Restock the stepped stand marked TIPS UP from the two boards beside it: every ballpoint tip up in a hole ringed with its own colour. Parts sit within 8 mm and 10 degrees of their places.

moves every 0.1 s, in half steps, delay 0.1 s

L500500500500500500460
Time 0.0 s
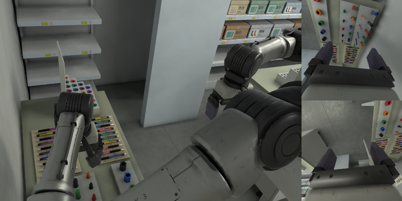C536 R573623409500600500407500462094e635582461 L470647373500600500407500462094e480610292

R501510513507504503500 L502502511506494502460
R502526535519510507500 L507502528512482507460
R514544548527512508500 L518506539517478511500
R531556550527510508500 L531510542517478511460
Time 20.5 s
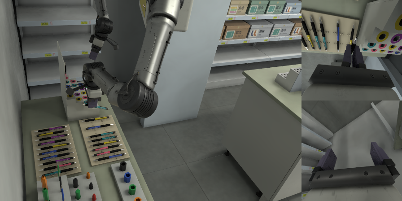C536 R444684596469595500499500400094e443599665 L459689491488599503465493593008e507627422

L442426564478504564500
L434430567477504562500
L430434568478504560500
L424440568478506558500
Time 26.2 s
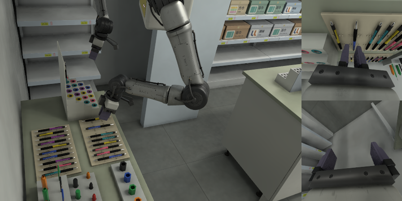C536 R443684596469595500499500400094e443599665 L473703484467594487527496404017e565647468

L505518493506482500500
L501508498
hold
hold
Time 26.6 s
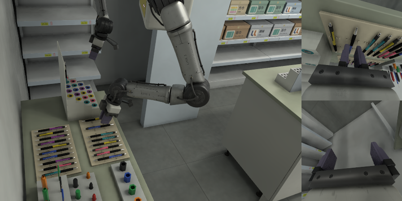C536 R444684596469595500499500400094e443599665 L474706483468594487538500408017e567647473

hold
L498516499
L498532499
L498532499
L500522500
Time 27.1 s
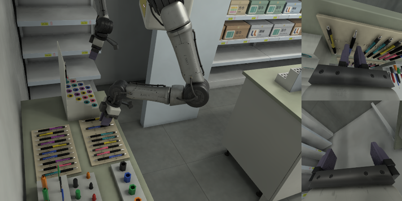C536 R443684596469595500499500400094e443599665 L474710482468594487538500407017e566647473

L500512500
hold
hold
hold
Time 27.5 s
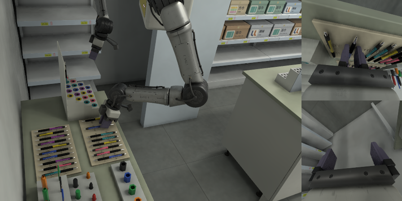C536 R443684596469595500499500400094e443599665 L474713482468594487538500407017e566648474

L502500501500500500483
hold
L500500500
hold
hold
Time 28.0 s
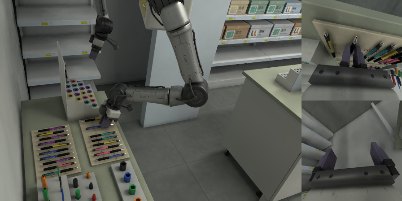C536 R443684596469595500499500400094e443599665 L474713483468594487538500407009e566648474

hold
L500490500
L500474500500502500500e503496486
L502460501496510499500
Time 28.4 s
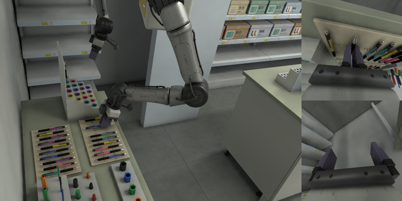C536 R443684596469595500499500400094e443599665 L474710483468594487537500407008e566647472

L503450503490524498500
L505446508484542498500
L506444513475560497500
L503446516469574497500
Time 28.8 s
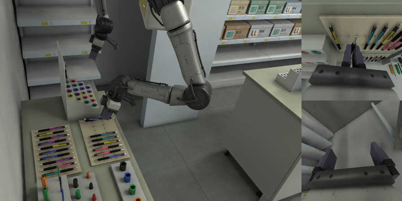C536 R444684596469595500499500400094e443599665 L475699484466593486509488401008e566644462

L497446518465580497500
L490450522463582497500
L482452525462580499500
L473454526458578499500
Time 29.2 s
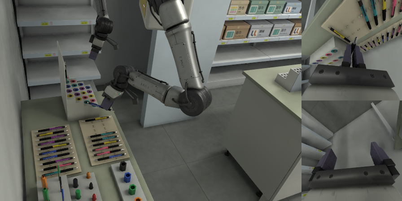C536 R444684596469595500499500400094e443599665 L474689488459590484458466416008e561642451

L466456528456574498500
L459458530452570497500
L452460531449568498500
L446460531447566499500
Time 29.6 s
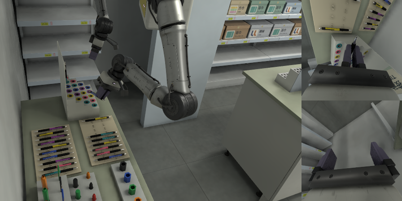C536 R443684596469595500499500400094e443599665 L465679495448583478422444473008e541644443

L442460530444562501500
L438462530444560502500
L437462532441556504500
L435464531439554503500
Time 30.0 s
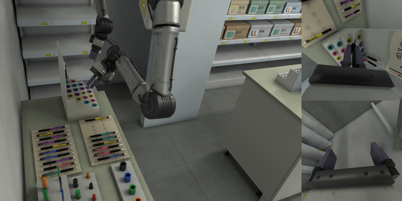C536 R443684596469595500499500400094e443599665 L452670502436571471424445534008e522647445

L433464531435550503500
L433466531434548505500
L435466531433548507500
L439470531437544509500e418480503
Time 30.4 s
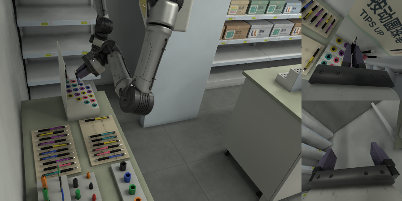C536 R443684596469595500499500400094e443599665 L437663508421552466447471580008e503646448

L447478527445538509500
L460488521458530510500
L475498514472520507500
L486502508486512503500
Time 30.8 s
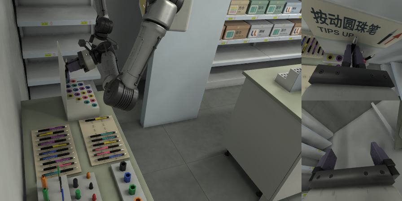C536 R443684596469595500499500400094e443599665 L428660513411536471468498595008e491643448

hold
hold
L503500499500500500500
hold
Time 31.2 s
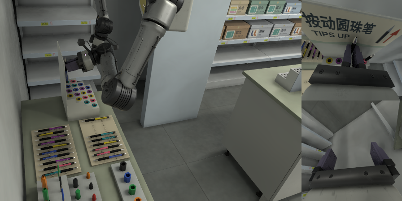C536 R443684596469595500499500400094e443599665 L428660513410535472470500595008e491642448

L500506500
L500514500
L500524500
L500534500
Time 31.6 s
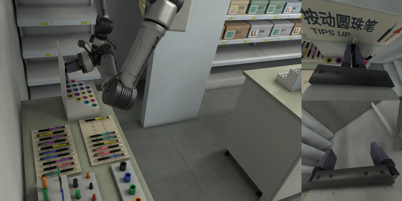C536 R443684596469595500499500400094e443599665 L428662513410534472470500595008e491642448

L500542500
L500544500
L502540501
L502532501
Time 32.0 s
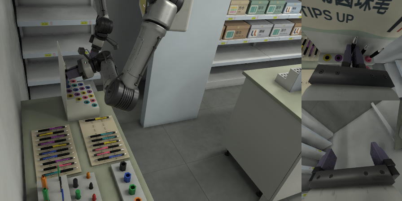C536 R443684596469595500499500400094e443599665 L427670513410534472470500595008e493644449

L500522500
hold
hold
hold
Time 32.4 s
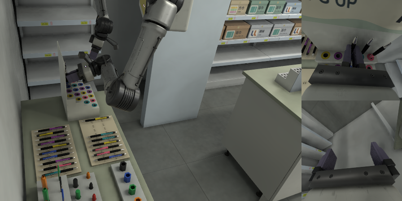C536 R443684596469595500499500400094e443599665 L428674513410535472470500595008e494645450

L500500500499500502510
L500500500499500502509
hold
hold
L508500501
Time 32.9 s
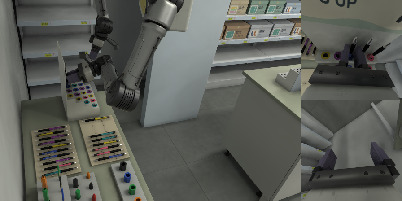C536 R443684596469595500499500400094e443599665 L428674513410534472470500595018e494645450

L522500504501498498500
L533502502508494496500
L535504492519486494500
L534506472535476492500e533504487
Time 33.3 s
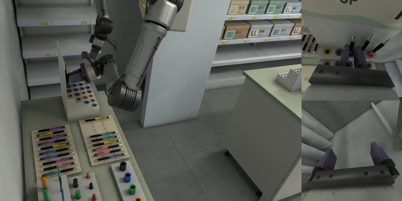C536 R443684596469595500499500400094e443599665 L433675514412537471467496594017e498646450

L529508455552466492500e541500477
L527508444563456491500e550496469
L525510439567452491500
L522510436569450494500
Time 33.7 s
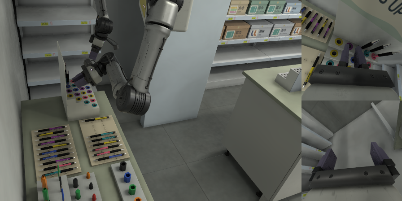C536 R443684596469595500499500400094e443599665 L438676505422552467446469578017e505646446

L519512437568448495500
L515516437565446497500
L510518438563444498500
L505520440562440500500
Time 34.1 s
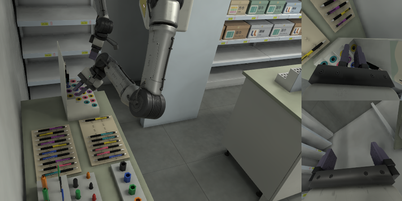C536 R444684596469595500499500400094e443599665 L443679490438573472421442522017e521642436

L500524442559436501500
L495528445555434501500
L488532446553432501500
L484534447551430502500
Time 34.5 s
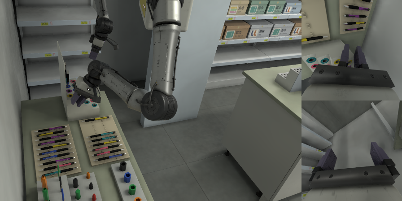C536 R444684596469595500499500400094e443599665 L443684479449583479424444466017e528641435

L481536448546428502500
L478536449542426503500
L476536450538424501500
L475538452536424501500
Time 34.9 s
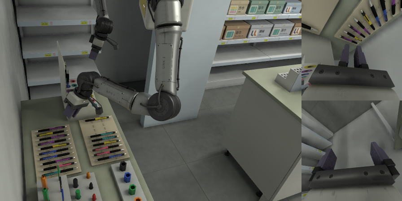C536 R444684596469595500499500400094e443599665 L438692468457589484458465416017e532644441

L477538453534422500500
L478538456530426500500
L480538463525434501500
L483534472518450503500
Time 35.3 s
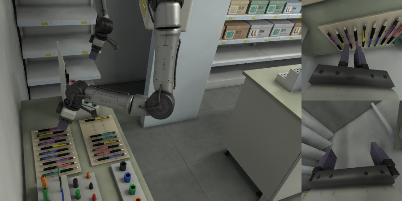C536 R444684596469595500499500400094e443599665 L433700457466593486513489401017e530651452

L490528481512468502500
L495520490506484502500
L499508497502494501500
hold
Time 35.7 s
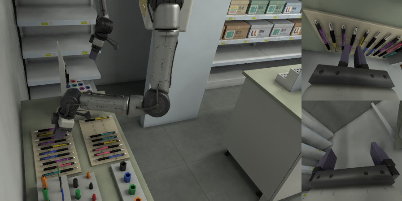C536 R444684596469595500499500400094e443599665 L431706453469594487539500408017e527654459

hold
hold
L498516499
L498532499500502500500
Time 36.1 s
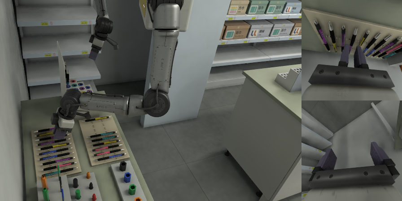C536 R443684596469595500499500400094e443599665 L431707453469594487539500408017e526654459

L500532500
L500524500
L500512500
hold
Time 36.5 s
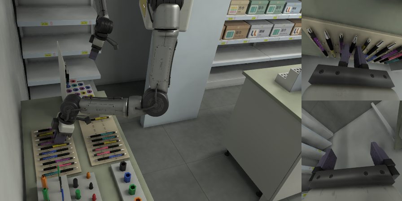C536 R444684596469595500499500400094e443599665 L431713453469594487539500408017e525654460

hold
L500500500500500500483
hold
L500500500
hold
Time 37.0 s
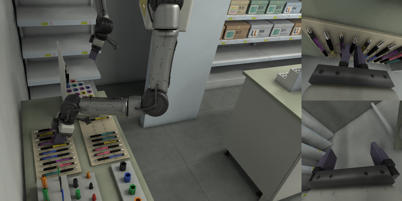C536 R443684596469595500499500400094e443599665 L431713453469594487539500408009e525654460

hold
hold
L500498500
L500484500
L502470501498504499500
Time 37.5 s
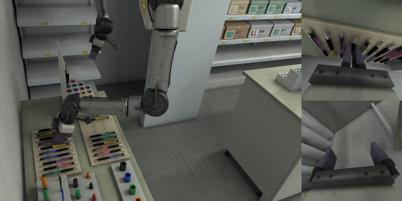C536 R443684596469595500499500400094e443599665 L431712453469594487539500408008e525654460

L507458503494514498500
L517454506491528497500
L527454512486546497500
L534456517481562495500
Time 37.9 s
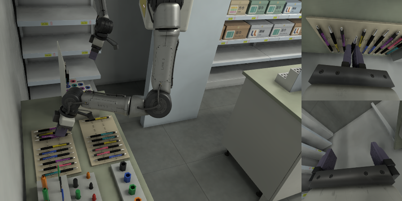C536 R443684596469595500499500400094e443599665 L433703454468594487524495403008e528652456

L539458521476572495500
L541458522474576495500
L542458524472576494500
L542458524468576494500
